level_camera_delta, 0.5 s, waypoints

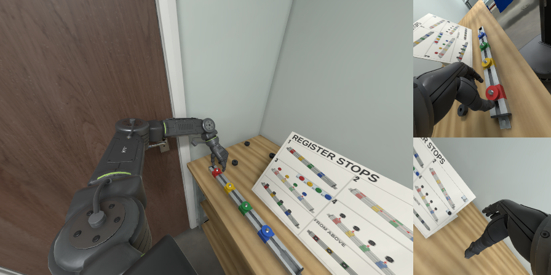R 480 236 -30, 0 100 0, 71 0 70, 81, tips 13 -10 103, 18 89 104, 3 90 105, -11 90 102, -24 88 86. L 55 489 459, 0 100 0, -72 0 69, 31, tips 12 -9 104, 12 -69 106, 5 -36 62, -8 -34 54, -18 -33 50. Base. Camera 548, 0 57 82, 100 0 0

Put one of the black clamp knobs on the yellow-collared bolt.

R500500500500500500500 L574468555500442500499t500501500i500500500m500500500r500500502l500500500
